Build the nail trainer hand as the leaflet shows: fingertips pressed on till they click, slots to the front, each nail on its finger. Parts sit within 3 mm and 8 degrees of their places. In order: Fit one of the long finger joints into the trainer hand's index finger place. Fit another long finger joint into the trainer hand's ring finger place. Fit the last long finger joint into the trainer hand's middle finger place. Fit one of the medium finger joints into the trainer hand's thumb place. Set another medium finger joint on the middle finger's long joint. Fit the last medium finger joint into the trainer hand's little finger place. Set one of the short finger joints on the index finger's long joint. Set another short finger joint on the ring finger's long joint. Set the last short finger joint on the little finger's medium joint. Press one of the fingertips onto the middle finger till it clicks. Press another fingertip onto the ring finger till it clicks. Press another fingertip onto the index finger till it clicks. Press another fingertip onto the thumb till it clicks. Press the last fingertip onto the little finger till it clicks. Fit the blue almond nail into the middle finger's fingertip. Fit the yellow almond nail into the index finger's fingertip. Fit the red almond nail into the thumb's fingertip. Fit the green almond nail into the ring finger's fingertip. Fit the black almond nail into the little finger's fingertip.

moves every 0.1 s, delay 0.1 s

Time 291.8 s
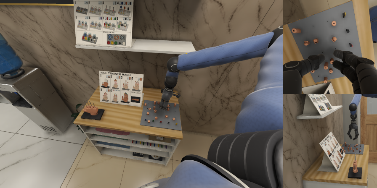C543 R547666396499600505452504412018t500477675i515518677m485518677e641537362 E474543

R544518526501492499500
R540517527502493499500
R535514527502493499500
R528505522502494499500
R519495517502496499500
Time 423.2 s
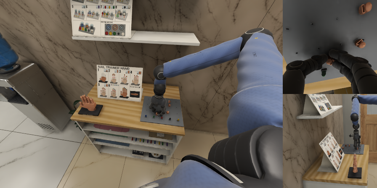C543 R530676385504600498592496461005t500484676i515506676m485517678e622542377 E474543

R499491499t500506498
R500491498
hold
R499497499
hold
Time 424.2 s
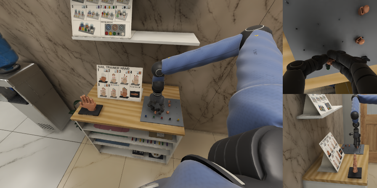C543 R525670385504600498591496459000t500486675i515500673m485517678e620540378 E474543

R450482502500508500500m500473488e456488521
R449481502499508500500e456487519
R448480503499508500500i500492496e457489517
R449481502499509501500e458492514
R449481502499509501500
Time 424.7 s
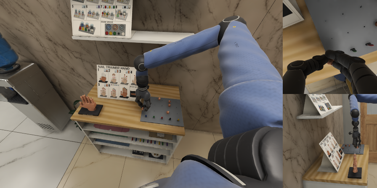C543 R496659387503600496583495444000t500487675i515497672m485517678e593532390 E474543

R449482502500508500500
R449482502500508500500
R448482503499508500500e456492508
R448481503499508501500
R448481502500508501500e454484503
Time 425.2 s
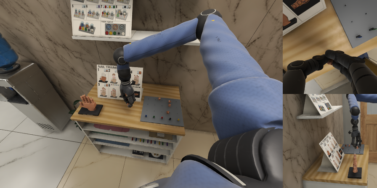C543 R469650389503600494573494432000t500487675i515497672m485517678e568527395 E474543

R449481502500508500500e451476500
R449481502500508500500e453482499
R449482502499509500500t500522489m500472487e456492499
R449482502499509501500
R449481503500508501500
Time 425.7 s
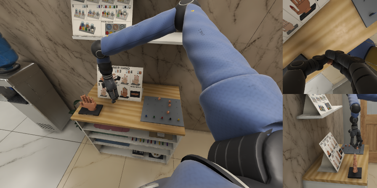C543 R442640391502600492561492421000t500487675i515497672m485517678e543519394 E474543

R449481503500508500500
R449481502499508500500e452488491
R448481501499508500500e451481487
R448480502500508500500e452486486
R449482502500508500500
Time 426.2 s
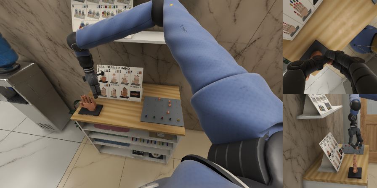C543 R417632392501599490550491414000t500487675i515497672m485517678e522513390 E474543

R452485502500508500500
R456490502500507500500
R468499501500505500500
R480506500501504501500t500521490
R491505499501502501500
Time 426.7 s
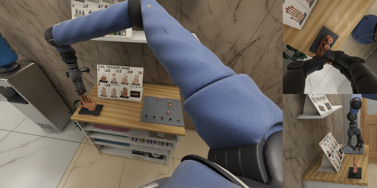C543 R395628393501599489539489409000t500487675i515497672m485517678e501513384 E474543

R498501499
Rm500471486
hold
hold
R499499498
hold
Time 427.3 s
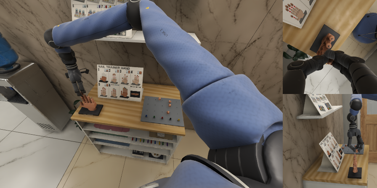C543 R394629394500599489538490408000t500487675i515497672m485517678e499515384 E474543

R499499497
hold
hold
hold
R500499503501499500500
R501499508503497500500
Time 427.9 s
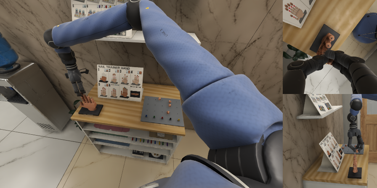C543 R394629394500599490539491408000t500487675i515497672m485517678e499515384 E474543

R501501508503497500500
R501503506503497499500
R501504503
R500504500
R500505499
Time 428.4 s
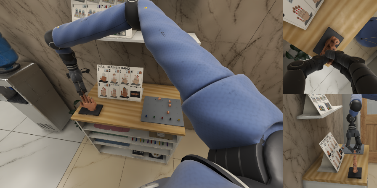C543 R394631397501600493542494410000t500487675i515497672m485517678e498515383 E474543

R500506499
R500508498
R500509498
R500509498
R500510498t500520491m500470485
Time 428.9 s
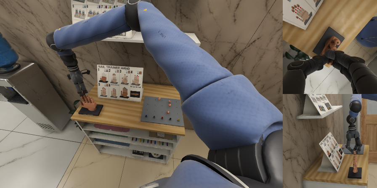C543 R394633398501600494542494410000t500487675i515497672m485517678e497516384 E474543

R500508498
Rt500524488m500475490
hold
hold
hold
R500501497
